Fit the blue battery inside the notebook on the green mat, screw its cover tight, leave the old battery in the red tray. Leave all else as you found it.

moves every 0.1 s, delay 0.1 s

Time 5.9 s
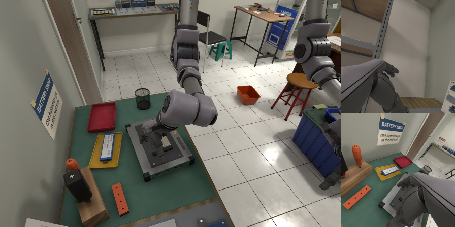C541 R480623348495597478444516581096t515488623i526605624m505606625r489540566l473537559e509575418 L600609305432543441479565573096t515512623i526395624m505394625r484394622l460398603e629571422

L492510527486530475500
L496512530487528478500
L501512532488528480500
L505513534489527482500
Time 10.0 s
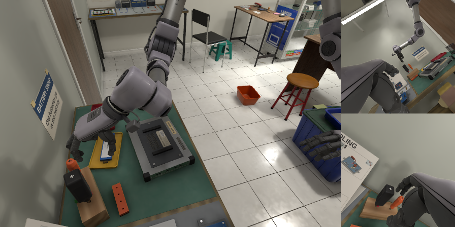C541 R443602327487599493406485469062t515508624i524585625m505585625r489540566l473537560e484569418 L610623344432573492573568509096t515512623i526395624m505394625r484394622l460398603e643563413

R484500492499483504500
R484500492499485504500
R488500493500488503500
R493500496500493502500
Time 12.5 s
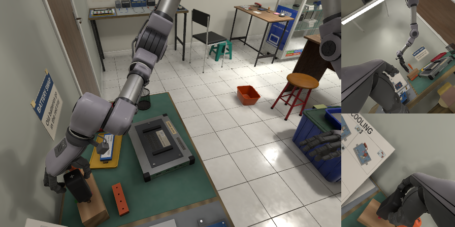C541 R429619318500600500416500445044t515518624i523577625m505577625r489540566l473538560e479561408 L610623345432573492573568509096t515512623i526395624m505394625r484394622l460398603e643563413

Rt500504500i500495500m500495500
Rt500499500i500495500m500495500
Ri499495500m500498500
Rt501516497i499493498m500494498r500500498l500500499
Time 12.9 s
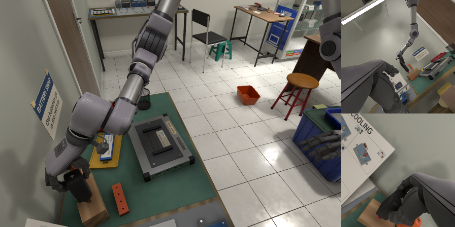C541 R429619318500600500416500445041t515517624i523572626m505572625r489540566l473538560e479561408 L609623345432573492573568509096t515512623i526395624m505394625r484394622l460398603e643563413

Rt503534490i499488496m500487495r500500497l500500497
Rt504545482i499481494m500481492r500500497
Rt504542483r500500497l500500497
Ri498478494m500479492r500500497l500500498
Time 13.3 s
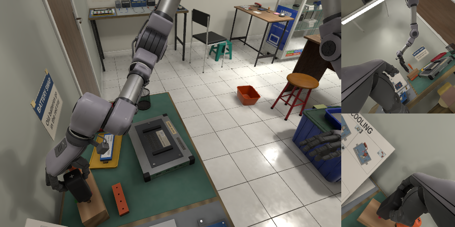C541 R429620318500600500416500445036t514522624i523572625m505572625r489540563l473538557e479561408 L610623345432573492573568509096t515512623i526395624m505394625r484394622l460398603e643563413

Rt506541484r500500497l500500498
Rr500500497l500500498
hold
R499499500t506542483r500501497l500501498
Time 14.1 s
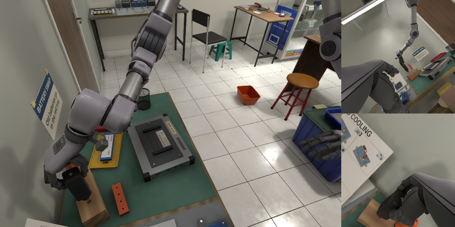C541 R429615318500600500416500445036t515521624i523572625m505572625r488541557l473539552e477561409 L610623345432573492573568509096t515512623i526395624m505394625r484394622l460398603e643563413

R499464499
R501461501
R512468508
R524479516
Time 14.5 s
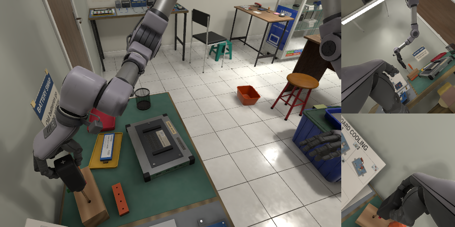C541 R430600319499600500416499445036t515521624i523572625m505572625r488542557l472539551e473560412 L609623344432573492573568508096t515512623i526395624m505394625r484394622l460398603e643563413

R536491524500498499500
R543498529500495499500
R546503531501491500500
R546504531501488500500
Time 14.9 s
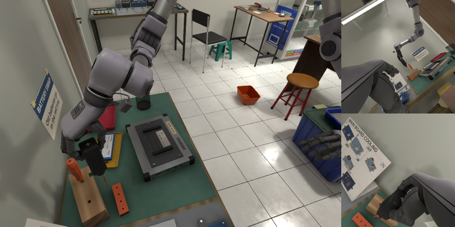C541 R445598329500600500419499441036t515521624i523572625m505572625r488542557l472539551e472565423 L610623345432573492573568509096t515512623i526395624m505394625r484394622l460398603e643563413

R546504531500485499500
R546506532500484499500
R546506532501484499500
R546506531501484499500
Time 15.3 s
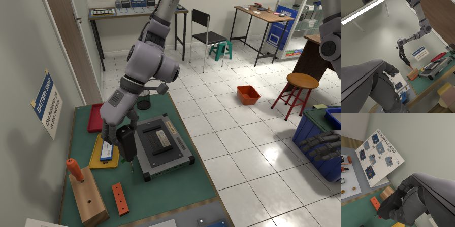C541 R467600345499600500436500423036t515521624i523572625m505572625r488542557l472539551e478573443 L610623345432573493573568509096t515512623i526395624m505394625r484394622l460398603e643563413

R545505530500484499500
R546505531500484499500
R545505531500484500500
R545506531500484500500
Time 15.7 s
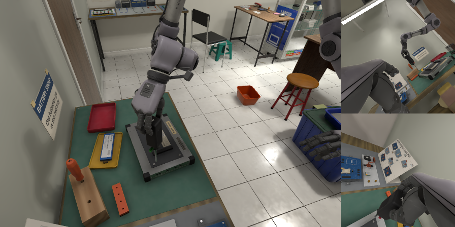C541 R486603357499600500455499411036t515521624i523572625m505572625r488542557l472539551e492579458 L609623345432573492573568509096t515512623i526395624m505394625r484394622l460398603e643563413

R544506530501484499500
R539505526501486499500
R527507518500490500500
R516509510500494499500
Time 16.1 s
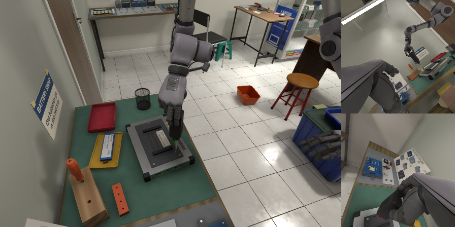C541 R502605368499600500472500404036t515521624i523572625m505572625r488542557l472539551e509580468 L610623345432573492573568509096t515512623i526395624m505394625r484394622l460398603e643563413

R506506504
hold
hold
R500499500
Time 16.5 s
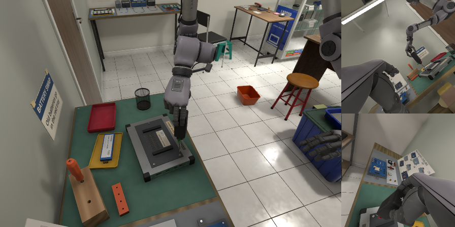C541 R504608370500600500476500403036t515521624i523572625m505572625r488542557l472539551e514580472 L610623345432573492573568509096t515512623i526395624m505394625r484394622l460398603e643563413

hold
R500502499
R501505497499501501500
R501506498
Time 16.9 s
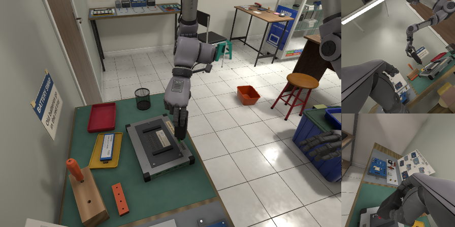C541 R504609369500600500475500403036t515521624i523572625m505572625r488542557l472539551e515580472 L609623345432573492573568509096t515512623i526395624m505394625r484394622l460398603e643563413

R501506499
R500506501t507542483i498478493r500501499l500501500
R500505502
R501506503
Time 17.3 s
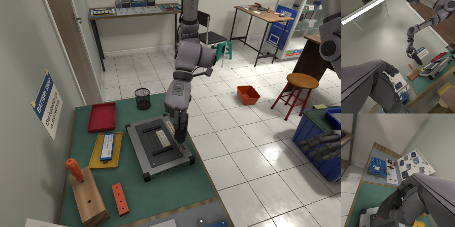C541 R505611369499600499475499403036t516521624i523572625m505572625r488543556l472540551e516579473 L609623344432573492573568509096t515512623i526395624m505394625r484394622l460398603e643563413

R501508504
hold
hold
hold
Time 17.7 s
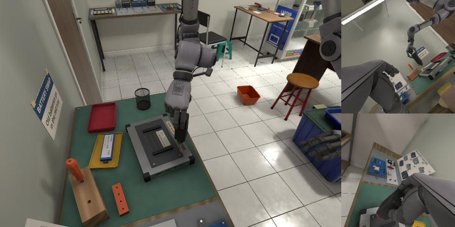C541 R505611369499600498475498403036t517521624i523572625m505571625r488543556l472540551e516579473 L609623344432573492573568509096t515512623i526395624m505394625r484394622l460398603e643563413

hold
R501507503
hold
hold
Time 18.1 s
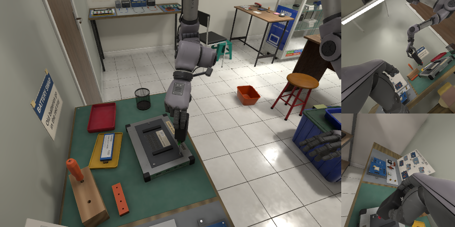C541 R505611369499600498475498403036t517521624i523572625m505571625r488543556l472540551e516579473 L609623344432573492573568508096t515512623i526395624m505394625r484394622l460398603e643563413

Rt503542483
hold
hold
hold
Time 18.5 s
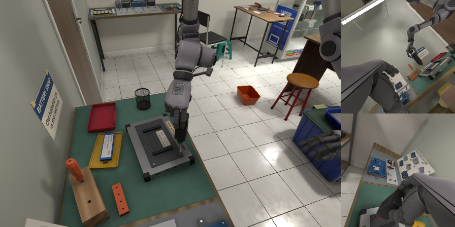C541 R505611369499600498475498403036t515521624i523571625m505571625r488543556l472540551e516579473 L609623344432573492573568508096t515512623i526395624m505394625r484394622l460398603e643563413

hold
R501504501500500500500
R500499500
R500497500
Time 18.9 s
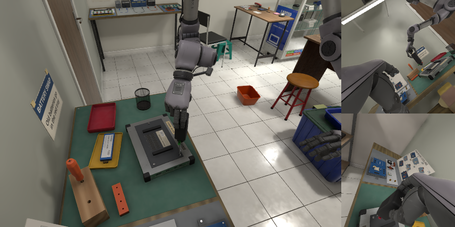C541 R505610369499600498475498403036t515521624i523571625m505571625r488543556l472540551e516579473 L610623345432573492573568509096t515512623i526395624m505394625r484394622l460398603e643563413

R499494500
R500492499
R500491499
hold
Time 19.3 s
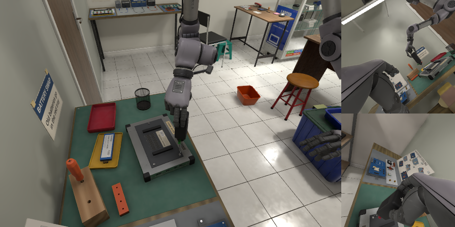C541 R505608369499600499475498403036t515521624i523571625m505572625r488543556l472540551e517580472 L610623345432573492573568509096t515512623i526395624m505394625r484394622l460398603e643563413

hold
hold
R499502499
R498505499501499500500
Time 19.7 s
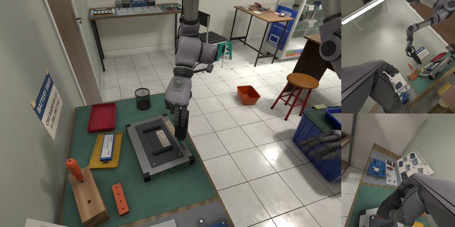C541 R505608369499600498475498403036t515521624i523571625m505572625r488543556l472540551e516580472 L610623345432573492573568509096t515512623i526395624m505394625r484394622l460398603e643563413

R499506500
R500505500
R501506501
R500506501
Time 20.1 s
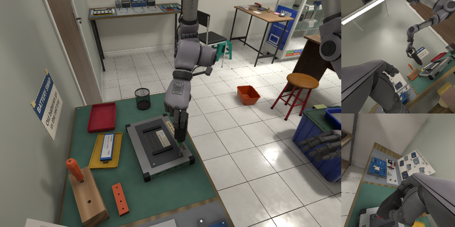C541 R504610369499600499476499403036t515521624i523571625m505572625r488543556l472540551e515579472 L610623345432573492573568509096t515512623i526395624m505394625r484394622l460398603e643563413

R501508503
R502510504
hold
hold
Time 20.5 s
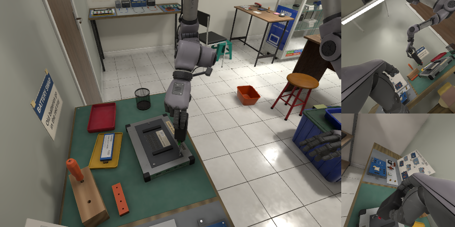C541 R505610369499600498476498403036t515521624i523571625m505572625r488543556l472540551e516579473 L609623344432573492573568508096t515512623i526395624m505394625r484394622l460398603e643563413

hold
R501509504
hold
hold
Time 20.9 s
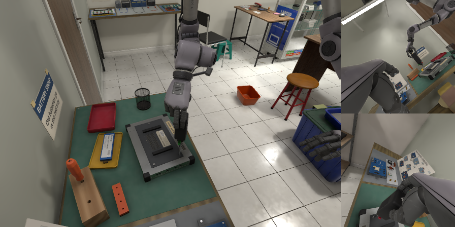C541 R505610369499600498476498403036t515521624i523571625m505572625r488543556l472540551e516579473 L609623344432573492573568508096t515512623i526395624m505394625r484394622l460398603e643563413

hold
hold
hold
hold
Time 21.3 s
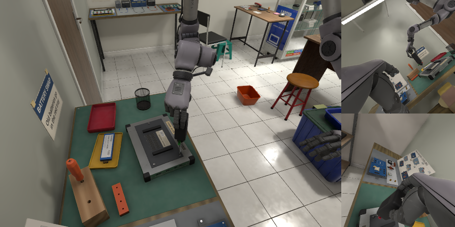C541 R505611369499600498476498403036t515521624i523571625m505572625r488543556l472540551e516579473 L609623344432573492573568508096t515512623i526395624m505394625r484394622l460398603e643563413

R501508504
R501507505
hold
R500507503
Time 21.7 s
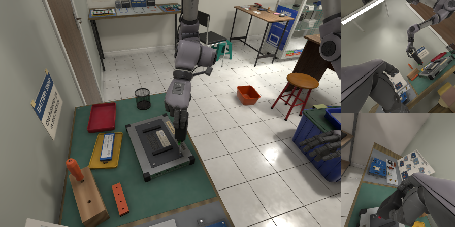C541 R505610370499600498476498403036t515521624i523571625m505572625r488543556l472540551e516579474 L609623344432573492573568508096t515512623i526395624m505394625r484394622l460398603e643563413

hold
hold
R501506503
hold
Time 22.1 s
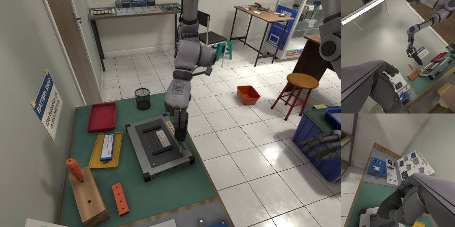C541 R505610370499600498476498403036t515521624i523571625m505572625r488543556l472540551e516579473 L609623344432573492573568508096t515512623i526395624m505394625r484394622l460398603e643563413

hold
hold
hold
hold
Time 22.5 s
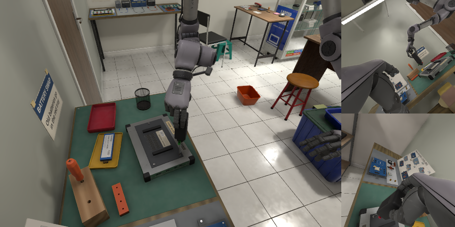C541 R505610370499600498476498403036t515521624i523571625m505572625r488543556l472540551e516579474 L609623344432573492573568508096t515512623i526395624m505394625r484394622l460398603e643563413

hold
hold
hold
hold
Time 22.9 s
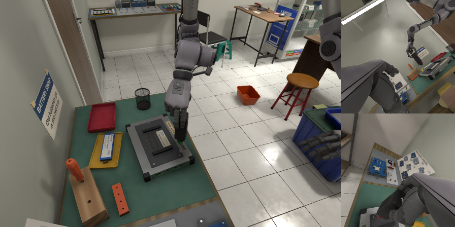C541 R505610370499600498476498403036t515521624i523571625m505572625r488543556l472540551e516579474 L609623344432573492573568508096t515512623i526395624m505394625r484394622l460398603e643563413

hold
hold
R500502501
R500498500500500500500
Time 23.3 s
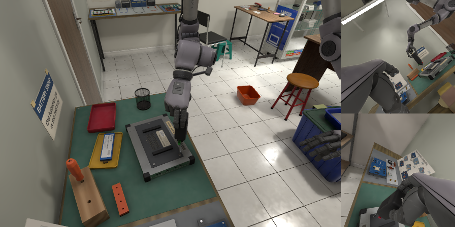C541 R505610370499600499476499403036t515521624i523571625m505572625r488543556l472540551e516579473 L609623344432573492573568509096t515512623i526395624m505394625r484394622l460398603e643563413

R500496500
R500493500
R500491499
R500492499
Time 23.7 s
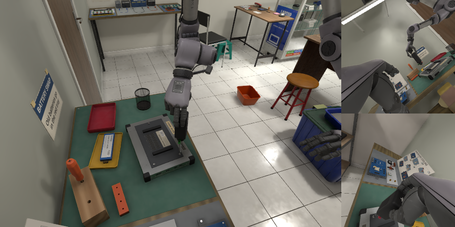C541 R505608370499600498476498403036t515521624i523571625m505572625r488543556l472540551e516579473 L610623345432573492573568509096t515512623i526395624m505394625r484394622l460398603e643563413

hold
hold
hold
R497493498500502500500
R494488497500504500500
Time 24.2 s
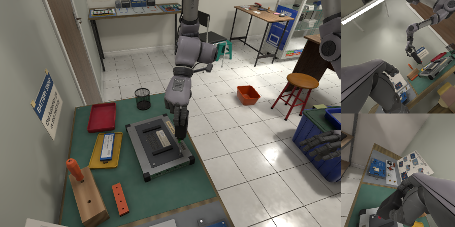C541 R505607370499600498476498403036t515521624i523571625m505572625r488543556l472540551e516579472 L610623345432573492573568509096t515512623i526395624m505394625r484394622l460398603e643563413

R486489493500508500500
R479496490500512500500
R472499487501515501500
R471499486501516500500
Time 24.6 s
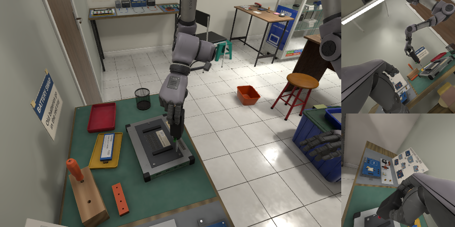C541 R498605367499600499462498407036t515521624i523571625m505572625r488543556l472540551e507580467 L610623345432573492573568509096t515512623i526395624m505394625r484394622l460398603e643563413

R470499486500517500500
R471499486500517500500
R472500487500516501500
R475500488500514501500
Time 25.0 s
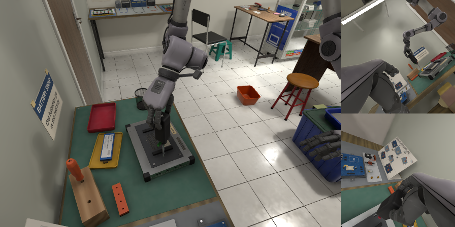C541 R485605361499600500441499420036t515521624i523571625m505572625r488543556l472540551e496580458 L610623345432573492573568509096t515512623i526395624m505394625r484394622l460398603e643563413

R483504492500510500500
R490507495500506500500
R496506498
hold
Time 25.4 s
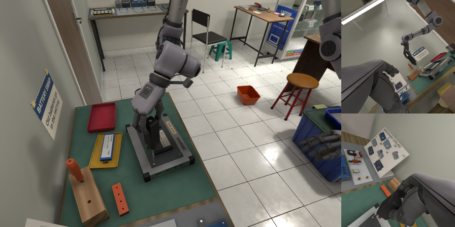C541 R479607358499600500430499428036t515521624i523571625m505572625r488543556l472540551e493579455 L610623345432573492573568509096t515512623i526395624m505394625r484394622l460398603e643563413

R500499500
hold
hold
R501502500500501500500
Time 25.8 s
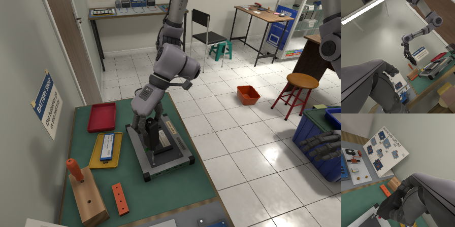C541 R478607358499600500431499428036t515521624i523571625m505572625r488543556l472540551e493579455 L610623345432573492573568509096t515512623i526395624m505394625r484394622l460398603e643563413

R501505500
R501506500
R500505500
R500505501
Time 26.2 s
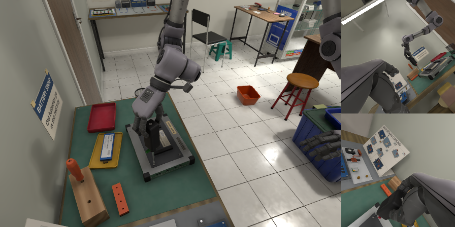C541 R479610358499600500430499429036t515521624i523571625m505572625r488543556l472540551e494579456 L610623345432573492573568509096t515512623i526395624m505394625r484394622l460398603e643563413

R501505502
R501505502
R502507503
hold
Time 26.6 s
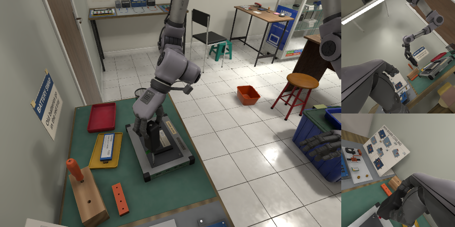C541 R479611358499600499430498429036t514521624i523571625m505572625r488543556l472540551e495579457 L609623344432573492573568509096t515512623i526395624m505394625r484394622l460398603e643563413

hold
hold
hold
hold
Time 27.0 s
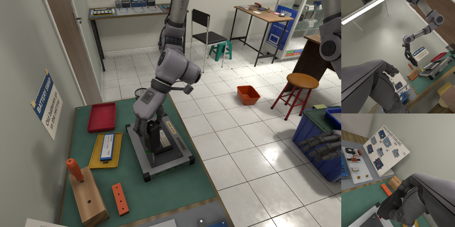C541 R479611358499600499430498429036t514521624i523571625m505572625r488543556l472540551e495580457 L609623344432573492573568508096t515512623i526395624m505394625r484394622l460398603e643563413

hold
hold
R501506503
hold
